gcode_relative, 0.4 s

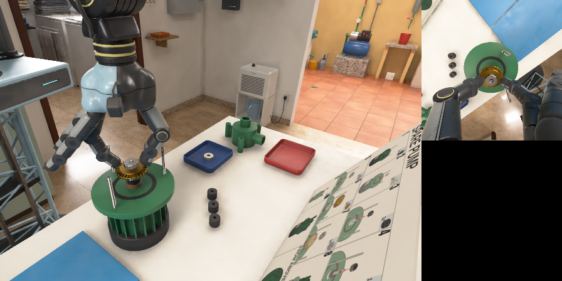R 620 -81 190, -1 -1 -100, -87 -50 1, 33, tips 0 -30 176, 30 122 159, 0 27 178, -30 125 157. Base. Camera 896 -412 467, -29 81 -51, 94 35 3

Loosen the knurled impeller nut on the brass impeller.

G91 G1 X0.1 Y-0.3 Z-0.8 A0.0 B0.0 C0.0 S24.3
M100 (thumb) 0.0 5.5 -0.1
M100 (index) 0.0 -1.0 0.8
M100 (middle) 0.0 -5.3 -0.4
